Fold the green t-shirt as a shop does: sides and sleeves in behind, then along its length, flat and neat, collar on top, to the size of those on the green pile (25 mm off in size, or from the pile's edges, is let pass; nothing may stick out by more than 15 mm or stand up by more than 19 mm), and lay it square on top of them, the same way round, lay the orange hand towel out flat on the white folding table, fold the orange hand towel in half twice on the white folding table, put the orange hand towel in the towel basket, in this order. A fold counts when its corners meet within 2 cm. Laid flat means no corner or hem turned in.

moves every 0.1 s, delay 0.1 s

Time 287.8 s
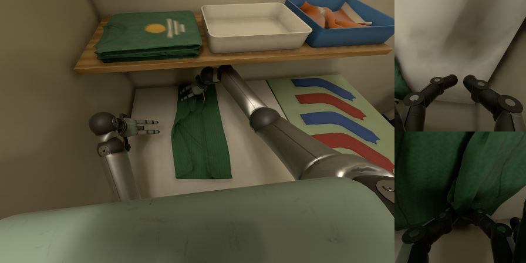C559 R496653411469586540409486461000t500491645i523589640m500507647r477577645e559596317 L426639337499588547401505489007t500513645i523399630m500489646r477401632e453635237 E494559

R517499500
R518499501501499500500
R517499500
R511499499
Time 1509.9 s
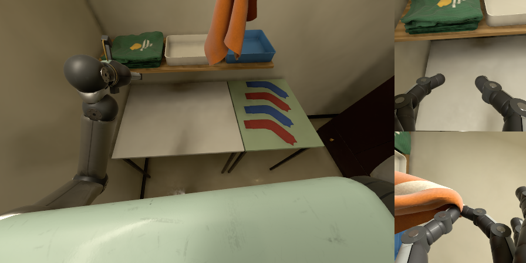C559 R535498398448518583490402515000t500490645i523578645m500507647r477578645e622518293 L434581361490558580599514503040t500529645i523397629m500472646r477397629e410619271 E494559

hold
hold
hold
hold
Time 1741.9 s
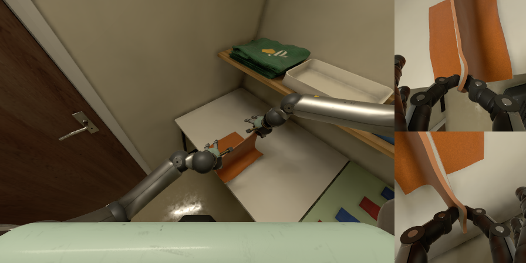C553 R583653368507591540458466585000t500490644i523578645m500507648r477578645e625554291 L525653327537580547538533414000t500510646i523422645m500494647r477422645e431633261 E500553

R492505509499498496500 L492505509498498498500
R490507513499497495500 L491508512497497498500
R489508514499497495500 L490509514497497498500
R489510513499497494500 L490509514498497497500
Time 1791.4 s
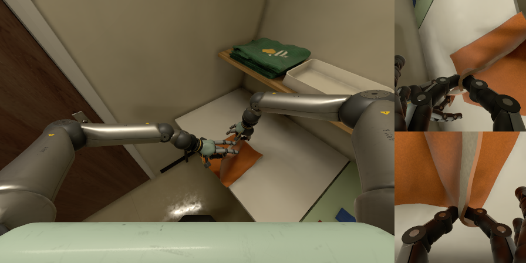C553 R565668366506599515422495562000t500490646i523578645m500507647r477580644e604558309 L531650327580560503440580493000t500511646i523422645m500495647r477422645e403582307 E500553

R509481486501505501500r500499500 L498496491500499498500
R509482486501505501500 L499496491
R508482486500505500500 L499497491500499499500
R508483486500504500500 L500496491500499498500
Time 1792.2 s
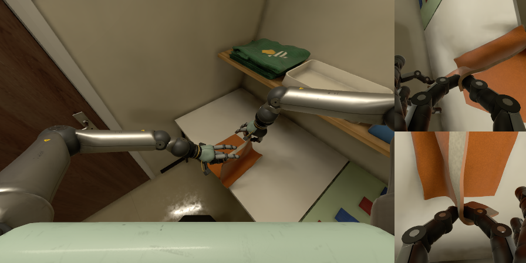C553 R573654354505598517431491572000t500490646i523578645m500507647r477578645e618551298 L530647321582556505444582492000t500511645i523422645m500495647r477422645e399585303 E500553

R507487487500503500500 L501497493
R507489487500503500500 L501497493500500499500
R507489487500503501500 L501497493
R506489487501503501500 L501498493500499499500e501500502
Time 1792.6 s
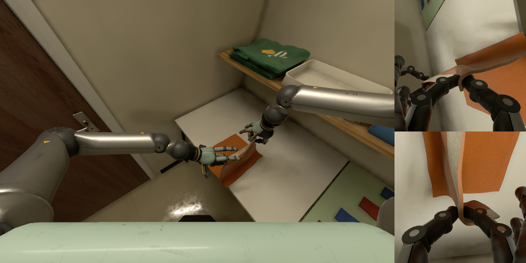C553 R576648349505598517434491575000t500490646i523578645m500507647r477578645e623549293 L531646318583555506445583492000t500511645i523422645m500495647r477422645e398586303 E500553

R505490488e507494491 L502497494e500501501
R503494492500501500500 L501498496501500499500e500501500
L499499498
hold
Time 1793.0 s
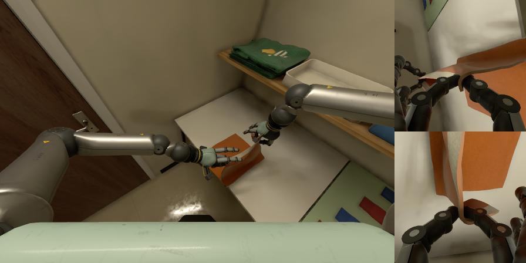C553 R578644345504598518437489577000t500490646i523578645m500507647r477578645e627546289 L532645316584554507446584492000t500511645i523422645m500495647r477422645e398586303 E500553

hold
L499499499
hold
hold
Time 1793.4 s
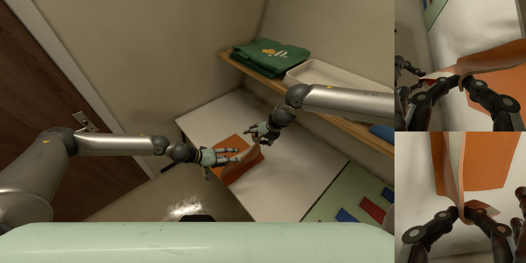C553 R578644345504598517437489577000t500490646i523578645m500507647r477578645e627546289 L532645316584554507446584492000t500511645i523422645m500495647r477422645e398585303 E500553

hold
hold
hold
hold
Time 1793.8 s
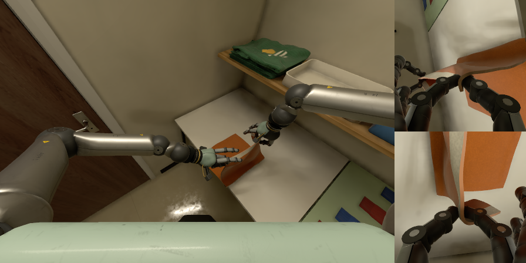C553 R578644345504598517437489577000t500490646i523578645m500507647r477578645e627546289 L532645316584554507446584492000t500511645i523422645m500495647r477422645e398585303 E500553

hold
hold
hold
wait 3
R496502505499501499500 L496503504
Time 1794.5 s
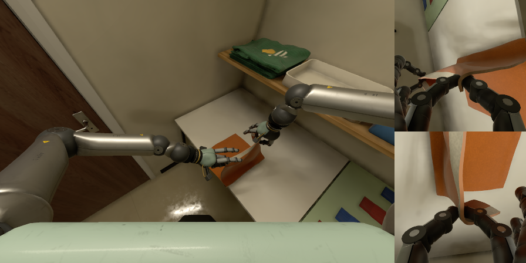C553 R578644345504598517437489577000t500490646i523578645m500507647r477578645e627546289 L532645316584554507446584492000t500511645i523422645m500495647r477422645e398585303 E500553

R493506511497502498500 L493507510500499500500
R491508514496502497500 L491510513
R490509514496501497500 L491511513500499499500
R490510514496501497500 L491512513
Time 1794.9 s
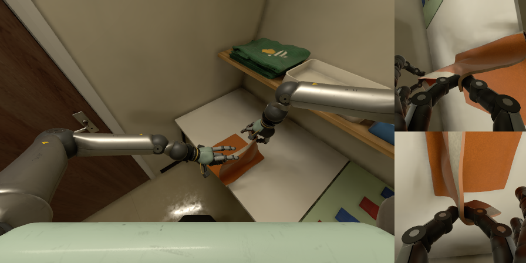C553 R576647350508599513438495578000t500490646i523578645m500507647r477578645e621547295 L529648321584554508447584491000t500511645i523422645m500495648r477422645e397586302 E500553

R491511514496502496500 L491512513501498499500
R491511514496502496500 L491513514
R491512515495502497500 L491515515
R492514516495502497500 L491516515500499499500
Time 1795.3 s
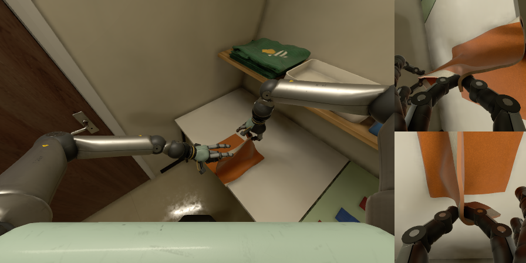C553 R572652356513599506440503580000t500490646i523578645m500507647r477578645e611549305 L526654327584553509448585491000t500511645i523422645m500495648r477422645e396588300 E500553

R492515516496501496500 L492517515501498498500
R493516515496501496500 L493518515
R493516514496501497500 L493518514501498499500
R494516513496501497500 L493518514e506506501
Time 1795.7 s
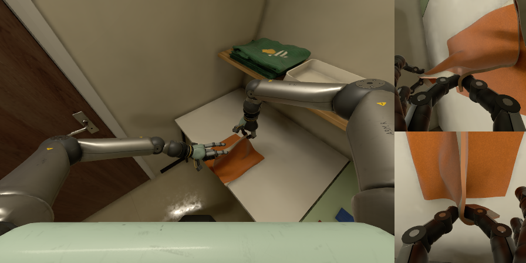C553 R569660363518598498442512581000t500490646i523578645m500507647r477578645e598554313 L523662334585551512450586490000t500511645i523422645m500495647r477422645e397591299 E500553

R494515512497501497500 L494518512501499499500e507506501
R494515511497501497500 L494517511501499499500e507507500
R494513509498501497500 L494517509501499499500e507508499
R495512507498500498500 L495516508501499499500
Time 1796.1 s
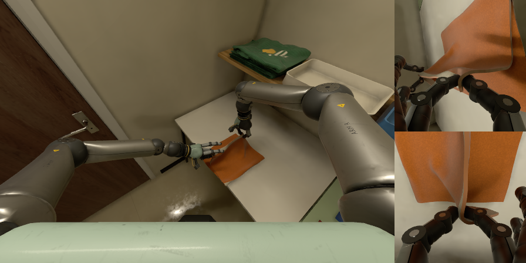C553 R567667369522597492444519580000t500490646i523578645m500507647r477578645e583559318 L520670340586550514451587490000t500511645i523422645m500495647r477422645e400594298 E500553

R496512507498500498500 L496516507
R497513506498500498500 L496515507
R496510506 L496513506500499499500
R497505503499500499500 L498508503
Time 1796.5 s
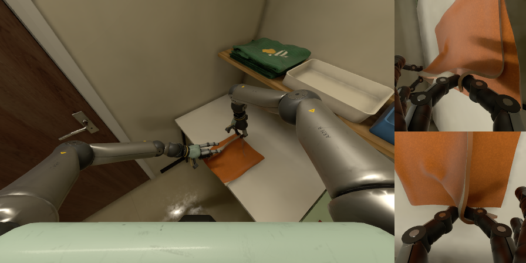C553 R565673373525596489444524580000t500490646i523578645m500507647r477578645e568567320 L518678344586549515452587490000t500511645i523422645m500495647r477422645e403598298 E500553

hold
hold
R501499497
hold
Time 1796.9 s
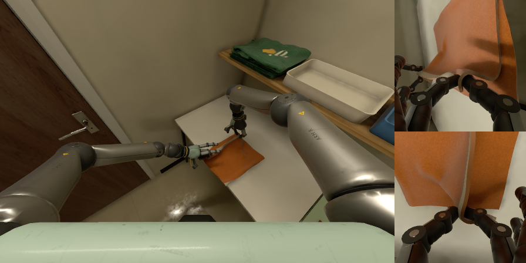C553 R565673373525596488445525580000t500490646i523578645m500507647r477578645e566568320 L518679344586548515453588490000t500511645i523422645m500495648r477422645e404598298 E500553

hold
hold
R503493493502499501500 L501492495
R505487488504499503500 L504484490500501501500
R507484486505500504500e542479495 L506481487
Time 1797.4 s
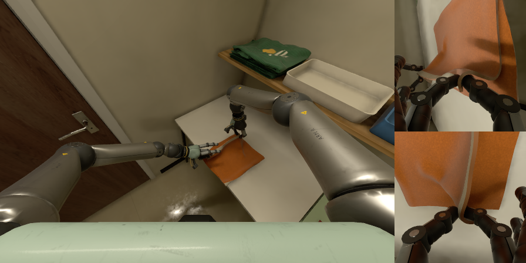C553 R565673372525596489444524579000t500490646i523578645m500507647r477578645e570567320 L518678343586548515453588490000t500511645i523422645m500495648r477422645e403598297 E500553

R506485486504499503500e534483493 L507481486500501501500
R506485486504499503500e533487491 L505481487500502501500e495491504
R505484485505499504500e534488489 L505481487e496490504
R506483485505499504500 L506480486500501501500
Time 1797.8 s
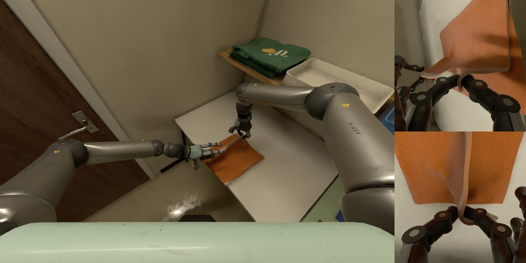C553 R567666367520598496442515580000t500490646i523578645m500507647r477578645e588558317 L520669338586550513451587491000t500511645i523422645m500495648r477422645e399594298 E500553

R508484483505499504500 L508480483499501501500
R509483481505499504500 L509479482499502501500
R508482481506499504500 L509480481500502501500
R508482481506500504500 L509479481500502501500
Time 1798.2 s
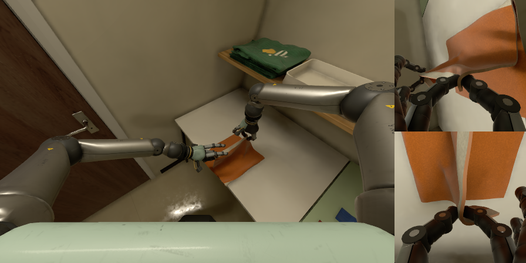C553 R570660360514599505440505580000t500490646i523578645m500507647r477578645e604553310 L523661331585551511450586491000t500511645i523422645m500495648r477422645e397591299 E500553

R509482480505500504500 L509480480
R509483480504500504500 L510481479500502500500
R509483480504500503500 L510482478499502501500
R510483479504500503500 L511481478499502501500e504493507
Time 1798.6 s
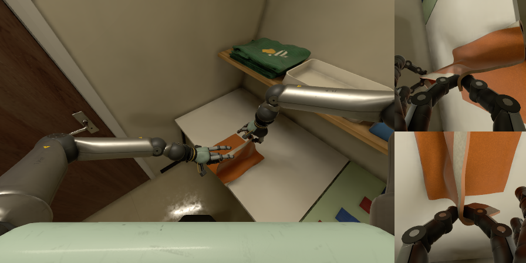C553 R574652352508599513439495579000t500490645i523578645m500508647r477578645e617550299 L527653323585552509448585492000t500511645i523422645m500495648r477422645e396589300 E500553

R510485479504500503500 L511482478500502500500e505493507
R510487480503500503500 L511485478500502500500e506497505
R510488481503500503500 L511486479500502500500
R510489482503501502500 L511488481500502500500
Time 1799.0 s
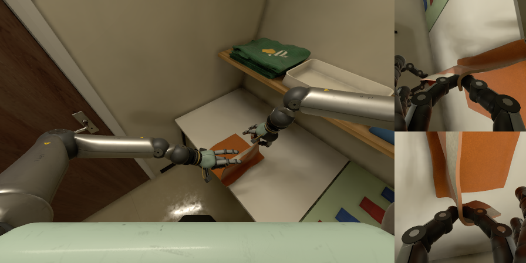C553 R579645343503598519440487579000t500491645i523578645m500508647r477578645e630548285 L533645313585553506447585493000t500511645i523422645m500495648r477422645e399587303 E500553

R510490483503502502500 L511489481500502500500
R509492484503502502500 L510490481500502500500
R509493484503501502500 L510491482
R509494484503501502500 L510492483500501500500
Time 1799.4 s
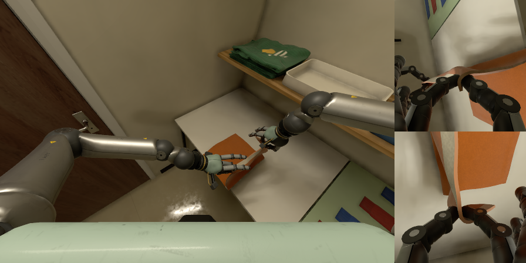C553 R583642336501597524442481579000t500491645i523578645m500508647r477578645e637548273 L538641305585553504447585494000t500511645i523422645m500495648r477422645e402588304 E500553

R508495485502501502500 L509492484500502500500
R505496490501501501500 L505495490
L501498496
hold
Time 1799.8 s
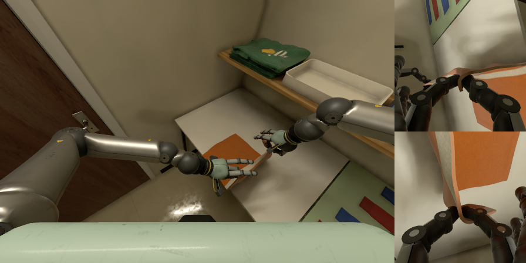C553 R586640332499596527443477579000t500491645i523578645m500508647r477578645e639549267 L541639300584553502447584495000t500511645i523422645m500495648r477422645e404588306 E500553

hold
hold
hold
hold
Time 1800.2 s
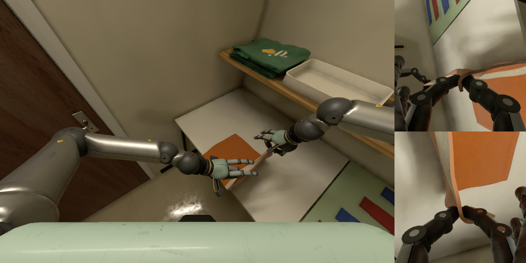C553 R586640332499596526443477579000t500491645i523578645m500508647r477578645e639549266 L541639300585553502447585495000t500511645i523422645m500495648r477422645e405588305 E500553

hold
hold
hold
hold
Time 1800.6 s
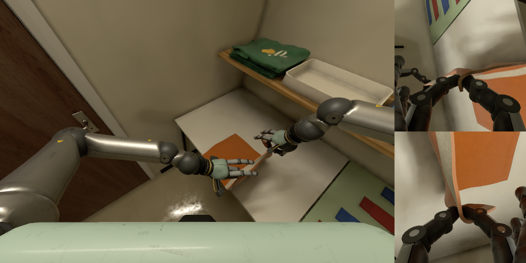C553 R586640332499596526443477579000t500491645i523578645m500508647r477578645e639549267 L541639300585553502447585495000t500511645i523422645m500495648r477422645e405588305 E500553

hold
hold
hold
hold
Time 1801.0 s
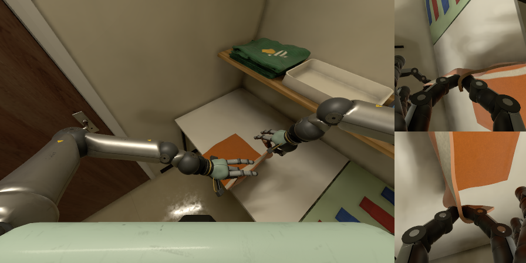C553 R586640332499596526443477579000t500491645i523578645m500508647r477578645e639549267 L541639300585553502447585495000t500511645i523422645m500495648r477422645e405588305 E500553

hold
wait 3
R496504503499500500500 L495504504500499500500
R494508507498500499500 L492509508
R492510509498500498500e490497523 L490512510500499500500e494500497
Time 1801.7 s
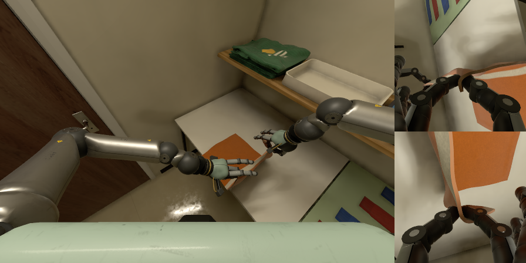C553 R585642333499597525443478580000t500491645i523578645m500508647r477578645e638549270 L540640302584553503447584494000t500511645i523422645m500495647r477422645e403589305 E500553

R491509510498500498500 L490512511e494500497
R491509510498499498500 L491512511500499499500e494501496
R492510509497499498500 L491512510500498499500
R492511510497500498500 L490513511
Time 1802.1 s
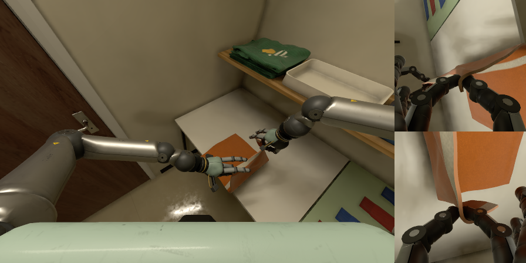C553 R583646337501597522442482580000t500491645i523578645m500508647r477578645e635548277 L537645306585553504447585494000t500511645i523422645m500495647r477422645e402589303 E500553

R491512511497500498500 L490513512500499500500
R490512512497500498500 L489514513500499500500
R490512513497500498500 L489515513500498500500
R490513513497500497500 L489516513501498499500
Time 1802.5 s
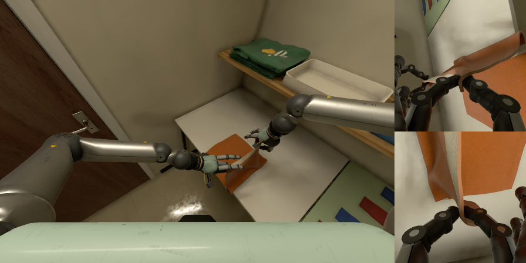C553 R579652343504598517442489580000t500491645i523578645m500508647r477578645e626550290 L533652312585553506448585492000t500511645i523422645m500495647r477422645e399591300 E500553

R489514513497500497500 L488516513
R489514514497500497500 L487516514501498499500
R489514514496500497500 L488516514
R489515515496500497500 L488517513500498499500
